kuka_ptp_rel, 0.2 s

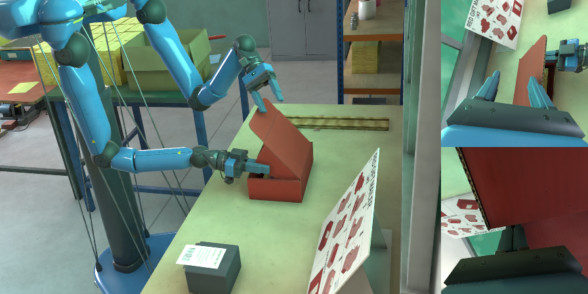R joints -20 -2 94 -58 -15 61, 619 -70 115, 99 13 -11, -13 99 5, 6. L joints -8 22 119 23 -98 110, 600 50 282, 56 -48 -67, -81 -14 -57, 60. Torso joints 667. Base. Camera 1197 -1287 925, -46 76 -47, 88 45 -12

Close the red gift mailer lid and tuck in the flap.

R: PTP_REL {A1 0.16, A2 -0.02, A3 -0.03, A4 0.16, A5 0.17, A6 -0.09}
R: GRIP(0.0)
L: PTP_REL {A1 -1.18, A2 -3.90, A3 2.55, A4 -0.93, A5 1.49, A6 0.13}
